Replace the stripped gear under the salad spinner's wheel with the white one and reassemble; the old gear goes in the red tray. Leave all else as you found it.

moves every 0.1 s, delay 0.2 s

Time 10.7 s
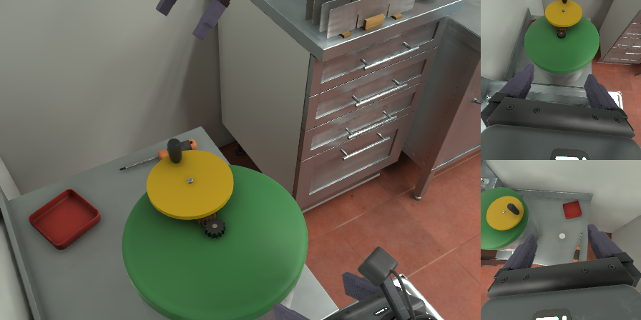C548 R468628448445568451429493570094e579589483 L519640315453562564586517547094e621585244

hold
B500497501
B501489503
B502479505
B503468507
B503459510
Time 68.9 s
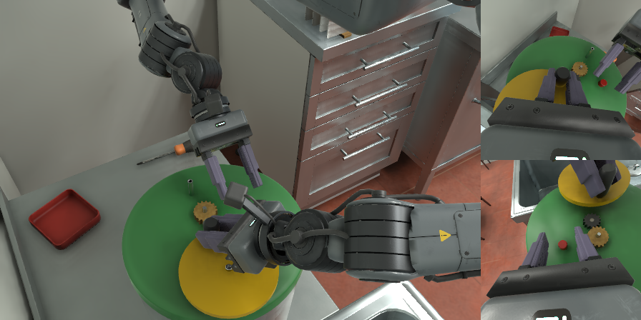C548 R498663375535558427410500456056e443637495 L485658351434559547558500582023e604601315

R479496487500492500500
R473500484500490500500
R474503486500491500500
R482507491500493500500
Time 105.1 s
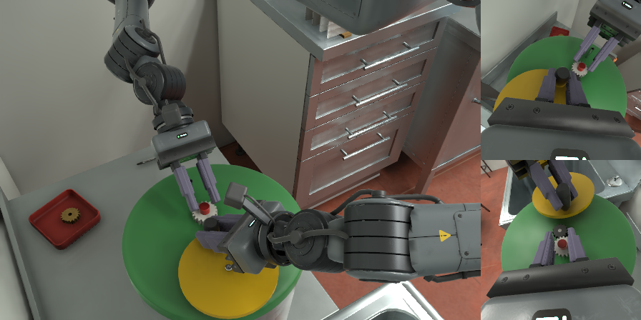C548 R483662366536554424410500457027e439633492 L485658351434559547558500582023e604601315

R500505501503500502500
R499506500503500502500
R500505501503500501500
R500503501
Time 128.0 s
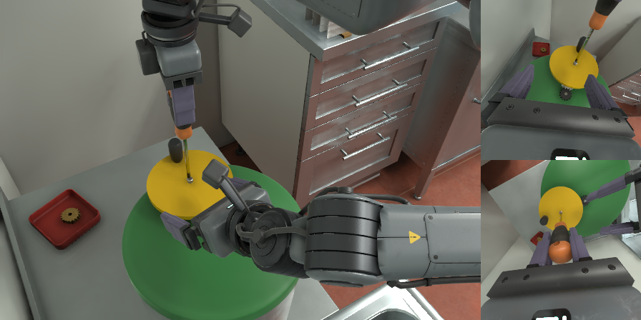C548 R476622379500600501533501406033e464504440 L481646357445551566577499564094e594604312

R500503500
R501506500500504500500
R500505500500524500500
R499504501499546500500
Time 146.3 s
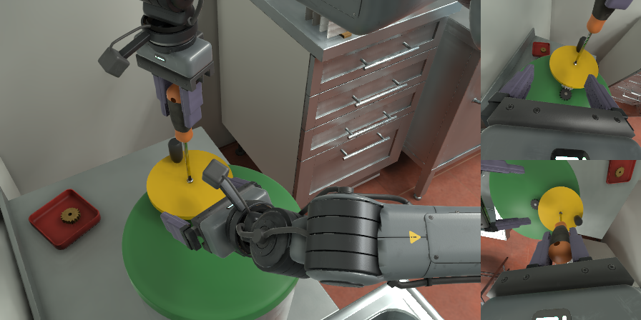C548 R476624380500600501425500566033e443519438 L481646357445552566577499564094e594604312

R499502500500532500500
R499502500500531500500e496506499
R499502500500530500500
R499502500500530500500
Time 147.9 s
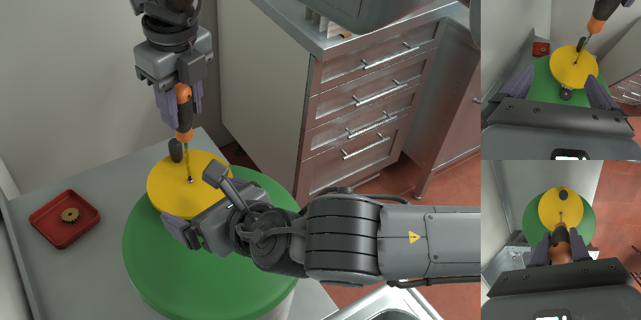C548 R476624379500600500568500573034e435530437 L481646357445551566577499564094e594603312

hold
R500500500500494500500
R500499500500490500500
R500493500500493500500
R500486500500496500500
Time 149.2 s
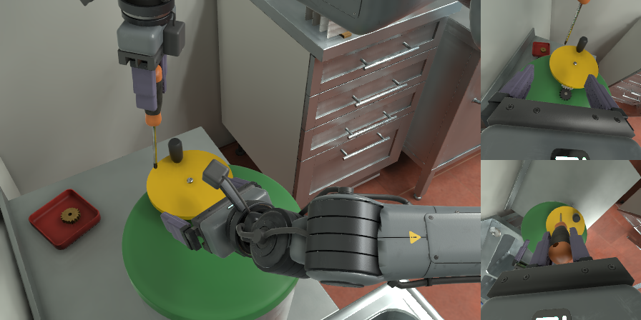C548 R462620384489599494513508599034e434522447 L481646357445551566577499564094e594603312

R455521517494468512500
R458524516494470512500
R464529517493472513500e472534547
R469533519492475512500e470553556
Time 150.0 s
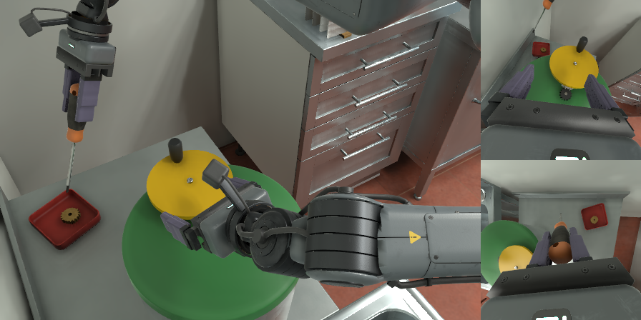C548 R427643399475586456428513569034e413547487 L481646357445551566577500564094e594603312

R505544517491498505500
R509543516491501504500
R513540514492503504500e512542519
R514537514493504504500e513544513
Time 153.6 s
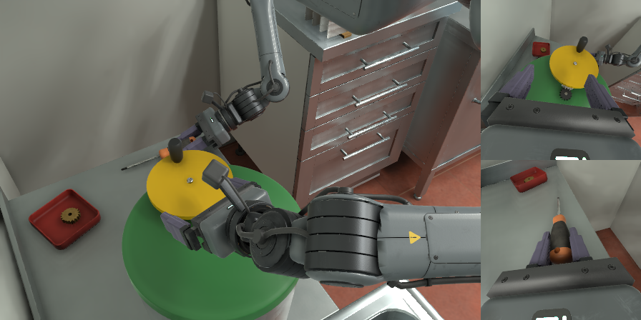C548 R456730462415541465462500593034e507641528 L481646357445551566577499564094e594604312

hold
hold
hold
hold
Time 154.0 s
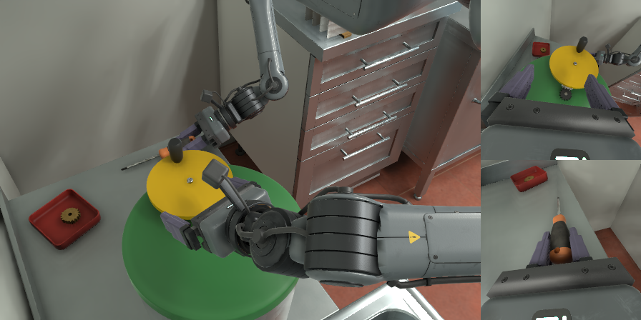C548 R456729462416541465461500592034e507641529 L481646357445551566577499564094e594604312

R500498500500500500513 L501497497
R501492500 L505490491
R502484500 L508484486
R503477501 L509482484
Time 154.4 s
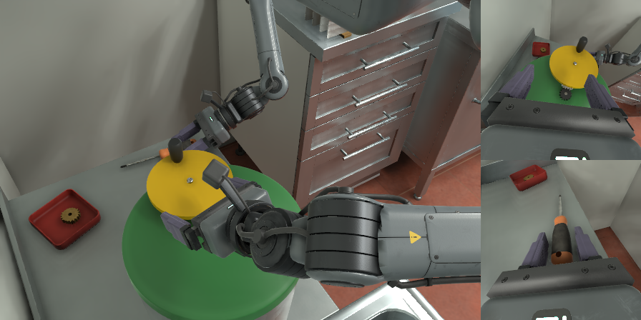C548 R456729463416542465461500592057e506640529 L481646356445551566577499564094e594603312

R503471502500500499538 L508483486
R504468502501500497500 L506487490
R504468502502500496500 L504492494
R504470502502500496500
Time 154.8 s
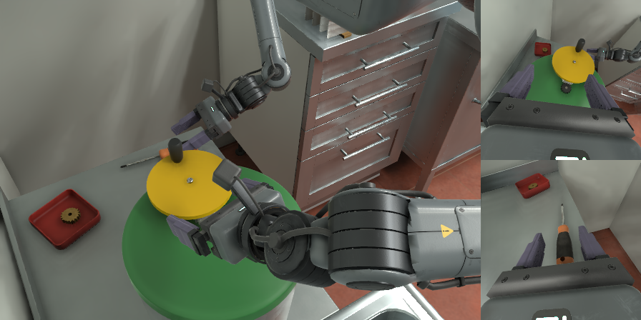C548 R458719463417543465461500592071e505636536 L485639350445552566577500564094e598597311

R504474502501500497500 L500499499
R503480501501500498500
R502487500
hold
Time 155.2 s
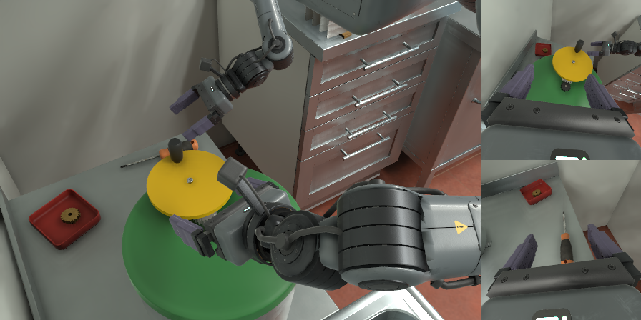C548 R460706464420549466461500592094e502629544 L486636348445551566577499564094e599595311

R500499500
hold
hold
hold
hold
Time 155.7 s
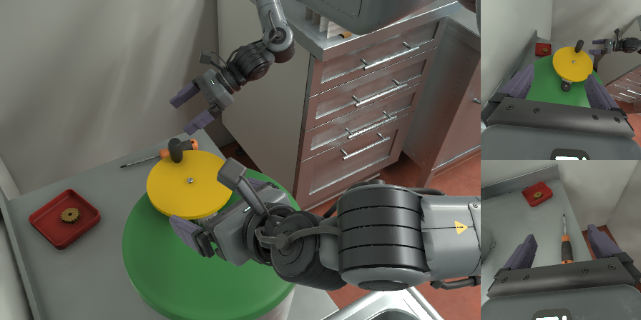C548 R460703464420550467461500592094e502627546 L486636348445551566577499564094e599596311

R500500500500500499500
hold
hold
hold
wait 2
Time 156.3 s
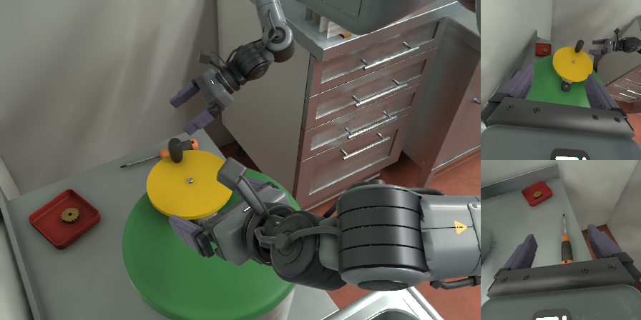C548 R460703464420550467461500592094e502627546 L486636348445551566577499564094e599596311

hold
hold
hold
hold
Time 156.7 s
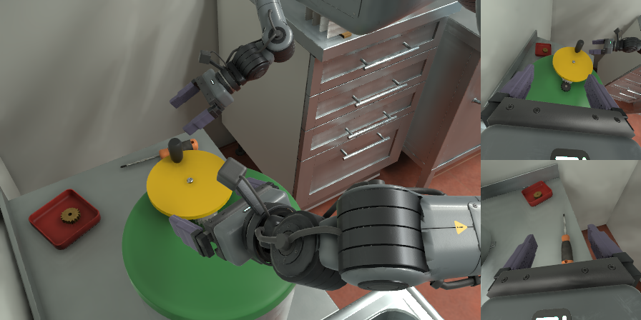C548 R460703464420550467461500592094e502627546 L486636348445551566577499564094e599596311

hold
hold
hold
hold
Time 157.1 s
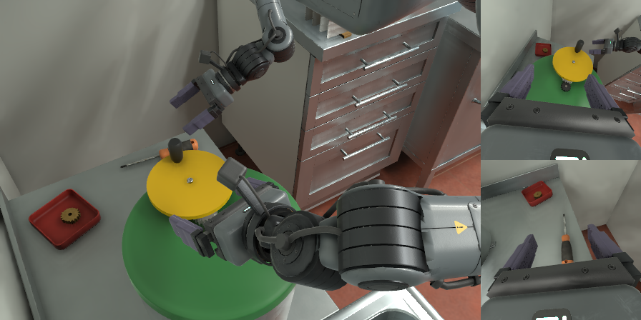C548 R460703464420550467461500592094e502627546 L486636348445551566577499564094e599596311

done
